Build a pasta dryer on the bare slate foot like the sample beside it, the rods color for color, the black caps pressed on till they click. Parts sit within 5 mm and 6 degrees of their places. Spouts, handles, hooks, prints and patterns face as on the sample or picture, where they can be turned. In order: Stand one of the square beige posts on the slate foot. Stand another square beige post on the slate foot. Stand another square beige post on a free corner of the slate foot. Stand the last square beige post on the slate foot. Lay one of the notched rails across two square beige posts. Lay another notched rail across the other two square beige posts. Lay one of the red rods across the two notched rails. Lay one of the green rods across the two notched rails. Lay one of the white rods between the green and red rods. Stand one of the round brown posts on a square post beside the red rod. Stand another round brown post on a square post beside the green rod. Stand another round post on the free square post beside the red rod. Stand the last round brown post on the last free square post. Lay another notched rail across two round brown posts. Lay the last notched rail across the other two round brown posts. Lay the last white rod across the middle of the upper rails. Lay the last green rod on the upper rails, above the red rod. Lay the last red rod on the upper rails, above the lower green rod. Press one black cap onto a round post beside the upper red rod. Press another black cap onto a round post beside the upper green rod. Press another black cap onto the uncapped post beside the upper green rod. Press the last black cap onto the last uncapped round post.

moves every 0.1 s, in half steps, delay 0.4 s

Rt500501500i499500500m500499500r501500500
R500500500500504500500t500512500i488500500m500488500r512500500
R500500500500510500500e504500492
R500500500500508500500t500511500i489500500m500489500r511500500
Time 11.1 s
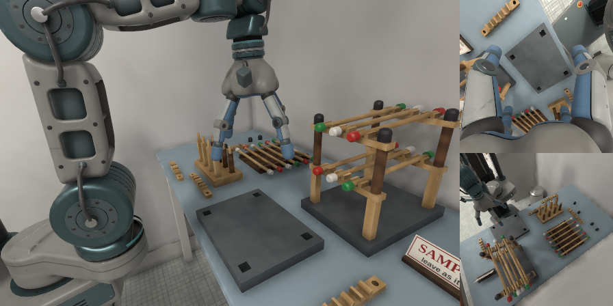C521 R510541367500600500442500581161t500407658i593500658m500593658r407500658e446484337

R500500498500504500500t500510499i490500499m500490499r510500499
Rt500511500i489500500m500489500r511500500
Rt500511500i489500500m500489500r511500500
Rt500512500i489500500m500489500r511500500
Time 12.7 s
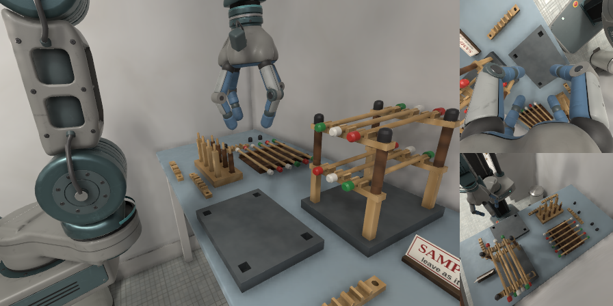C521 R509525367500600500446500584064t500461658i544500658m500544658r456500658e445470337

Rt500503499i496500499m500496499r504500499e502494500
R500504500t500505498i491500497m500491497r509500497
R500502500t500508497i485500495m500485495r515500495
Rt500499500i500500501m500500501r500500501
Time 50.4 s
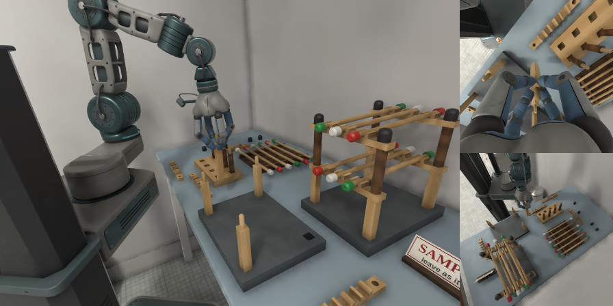C521 R489559415504600503590495544014t500484656i517500657m500516657r485500657e422462425

R567504417
R569506419
R571508421
R573508423
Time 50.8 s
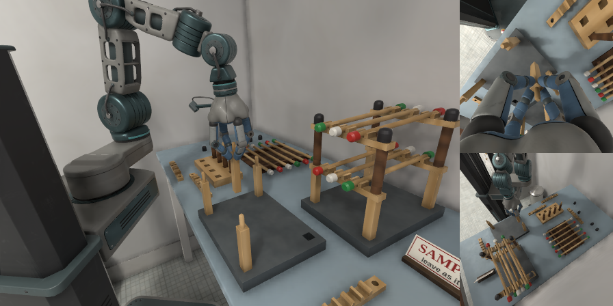C521 R502560395504600503590495544014t500484656i517500657m500516657r485500657e438464418

R577506425
R577508429e571534451
R571510439500502498500e565538453
R563510449t500519489m500468477
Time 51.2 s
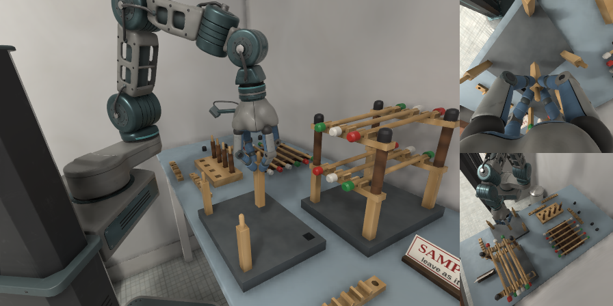C521 R517561378504600503590495544014t500484656i517500657m500516657r485500657e456469407

R551512461
R538514471
R520512484
R506508496
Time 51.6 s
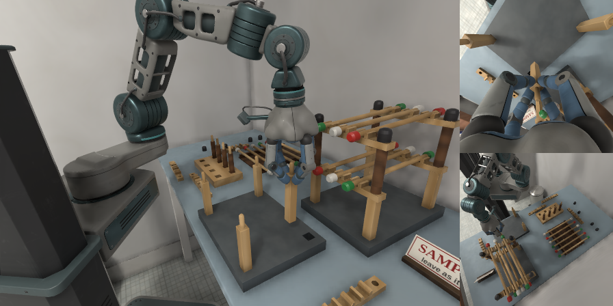C521 R533563364504600503590495543014t500484656i517500657m500516657r485500657e471476397

R500504500
hold
hold
hold
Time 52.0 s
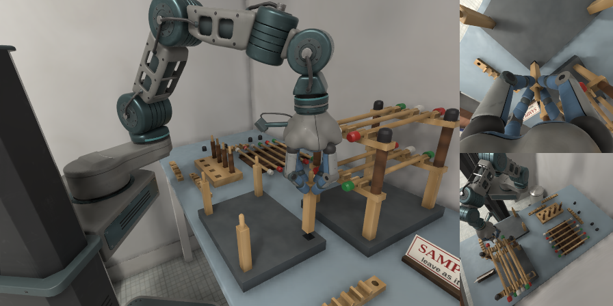C521 R538566360504600503590495543014t500484656i517500657m500516657r485500657e476479393

R500508500500500498500
R500518498502500498500
R500524498
R500526498
R500530500
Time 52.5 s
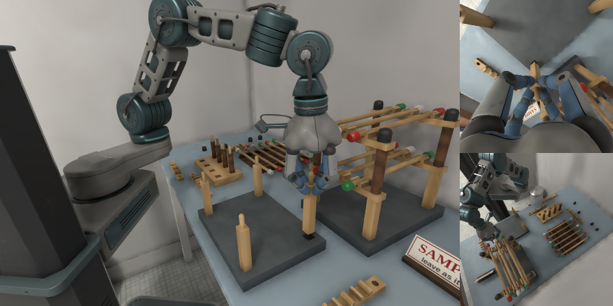C521 R538566360505600503590494543014t500484656i517500657m500516657r485500657e476479393

R500532502
R500534502
R500534502
R500524502
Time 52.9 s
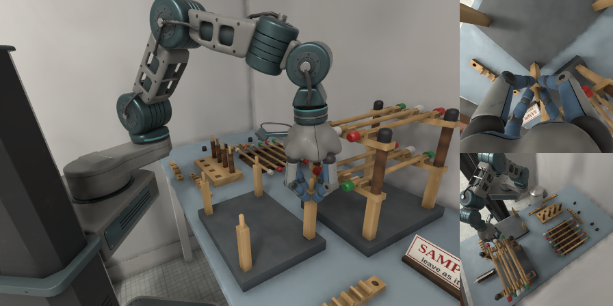C521 R538572360506600504590493543013t500484656i517500657m500516657r485500657e477481392

Rt500521488m500468478
hold
hold
R500510502t500511495i483500491m500483491r517500491
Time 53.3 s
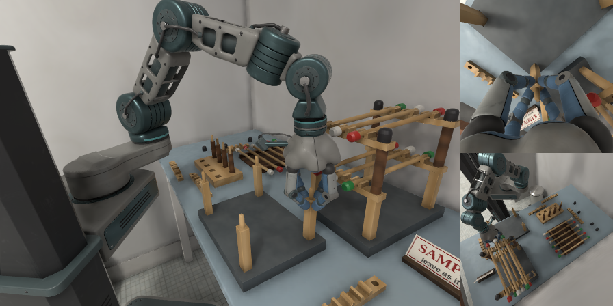C521 R538576360506600503590493543013t500484656i517500657m500516657r485500657e478482391

R500504502t500499500i501500500m500499500r501500500
R500502502t500498500i502500500m500502500r498500500
R500498502t500496500i504500500m500504500r496500500
R500488502t500490500i510500500m500511499r488500499
R500474502t500482500i520500500m500522499r477500499
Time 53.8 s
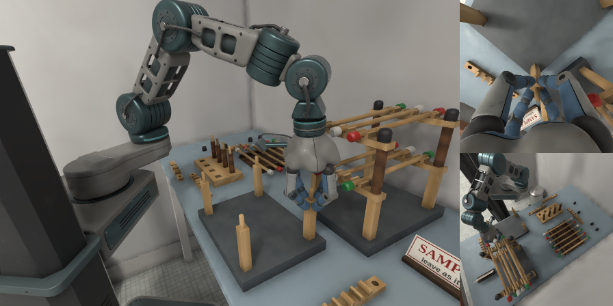C521 R538576360506600503590493543015t500483657i518500657m500517657r484500658e478482391

R500450500t500483501i516500500m500517500r481500500
R500430500t500490500r489500500
R500418500m500503500
R498416500t500499500
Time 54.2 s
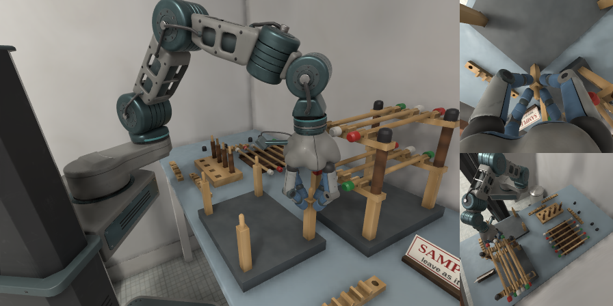C521 R538573360506600503590493543035t500473657i527500658m500527657r473500657e477481392

R498424498
R496442494500498500500
R490468482500488500500
R482492470500480502500
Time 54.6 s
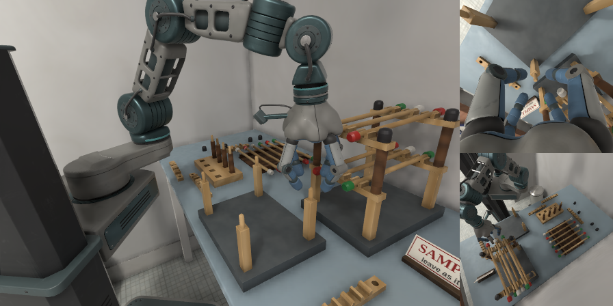C521 R538556360506600503590493543056t500463657i537500657m500537657r462500657e473476393

R479526454500472502500
R479554444498466502500
R481574438498462504500
R489586440498462504500
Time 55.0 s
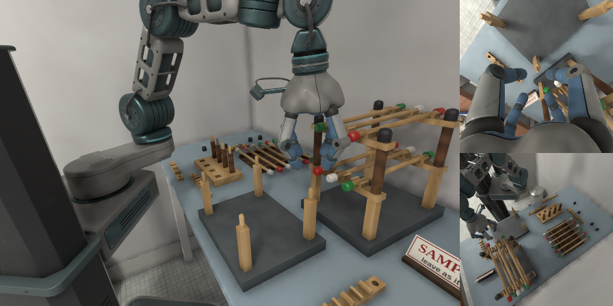C521 R536548356505600503586494550056t500462657i537500657m500537657r462500657e472474392

R499590440496462502500
R507590442496462500500e531548460
R515590444496462500500e537554457
R521588446496464500500e541556455
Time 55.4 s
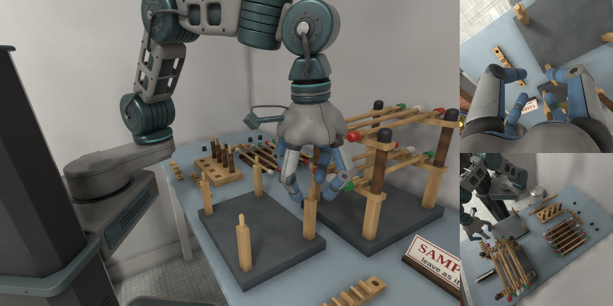C521 R532563344502600504570496571056t500462657i537500657m500537657r462500657e476480384

R527578448496468500500
R529566456496470500500
R527552466496476500500
R522540476496484498500
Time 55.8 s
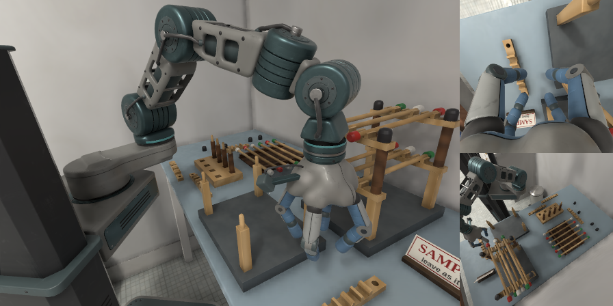C521 R535583331500600502547498588056t500462657i537500657m500537657r462500657e484491374

R514526486498492498500
R504514496
R500506498
R500502502498500500500
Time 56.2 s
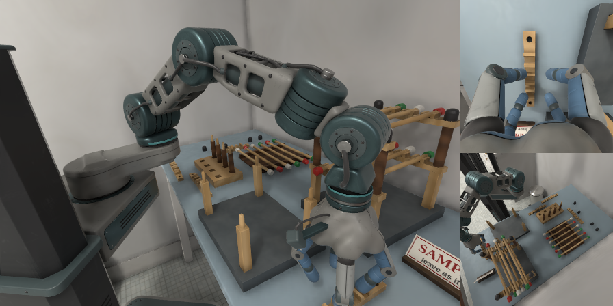C521 R540595323500600501530500595056t500462657i537500657m500537657r462500657e491500367

hold
hold
R500518494500506500500t500505500i495500500m500495500r505500500
R502534490500512500500
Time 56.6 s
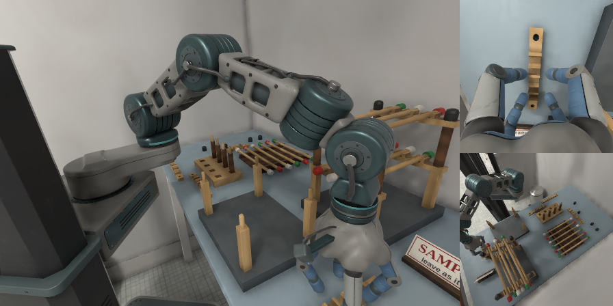C521 R540597323500600500529500596056t500462657i537500657m500537657r462500657e492501366

R502536492t500505500i495500500r505500500
R500526498t500505500i495500500m500496500r505500500
R500514500t500505500i495500500m500496500r505500500
Rt500505500i495500500m500496500r505500500
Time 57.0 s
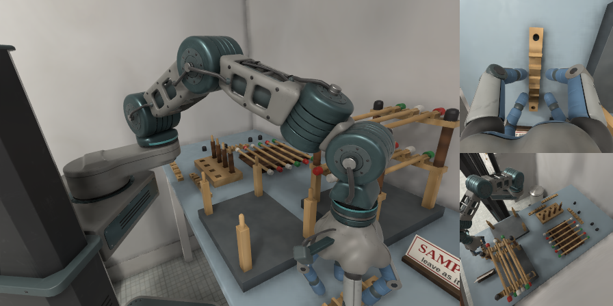C521 R541600322500600500533500594050t500466657i535500657m500534657r465500657e493503365

Rt500505500i495500500m500496500r505500500
Rt500499500i500500499m500496500r505500500
R498490500t500504499i493500498m500494498r506500498
R498476502t500513494i480500491m500482491r518500491
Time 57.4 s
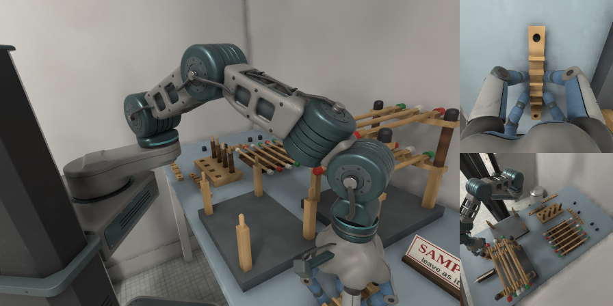C521 R541604321500600500534500594039t500472658i529500658m500530657r471500658e493505364

R496452506t500521490i469500484m500471484r529500484
R492430514t500522488i467500481m500468481r532500481
R480416528t500521489m500469483r531500482
R467412542
R459412553
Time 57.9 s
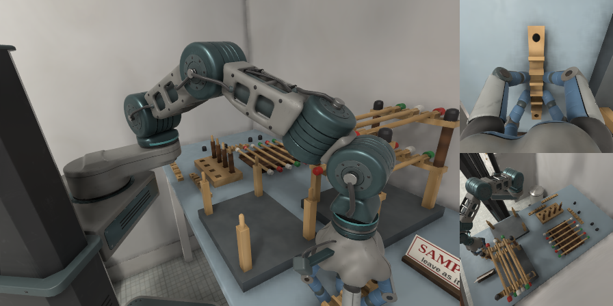C521 R541600322500600500534500594035t500474657i527500657m500527657r474500657e492502365

R455418559
R453422563e447452561
R453428563
R455440559
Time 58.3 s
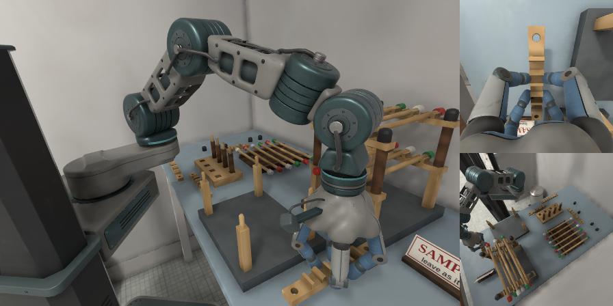C521 R536582329500600499534500594033t500475656i526500657m500526656r475500656e484489375

R461454551
R469472542
R475488534
R486500520
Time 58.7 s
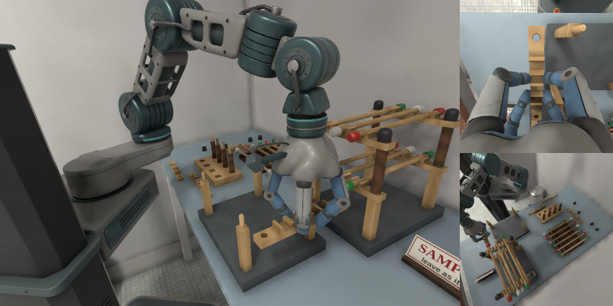C521 R526566342501600499534501594033t500475656i526500657m500526656r475500656e471478388

R494506508
hold
R500502500
hold
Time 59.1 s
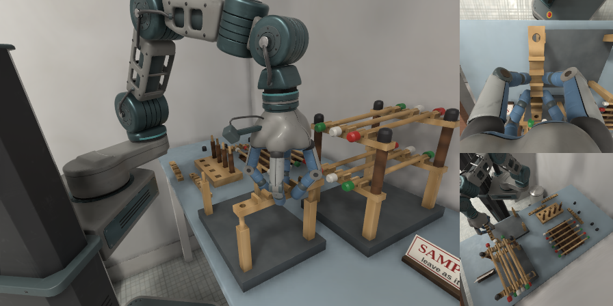C521 R519561350500600499534500594033t500475656i526500656m500526656r475500656e466474394

hold
R502504502500498500500
R504510502
R504516502
